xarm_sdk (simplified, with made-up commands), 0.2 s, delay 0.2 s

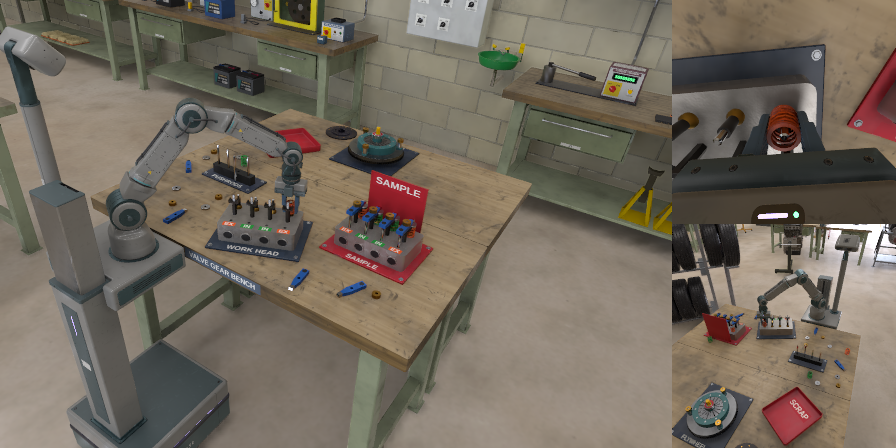R 486 -357 1069, -1 0 -100, 40 -92 -1, 33. Base. Camera -781 -1297 2050, 72 42 -55, 54 -84 6
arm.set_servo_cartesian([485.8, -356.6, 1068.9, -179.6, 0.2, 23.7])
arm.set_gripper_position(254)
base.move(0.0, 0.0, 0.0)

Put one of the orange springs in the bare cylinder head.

arm.set_servo_cartesian([486.1, -356.3, 1055.0, -179.6, 0.2, 23.7])
arm.set_gripper_position(176)
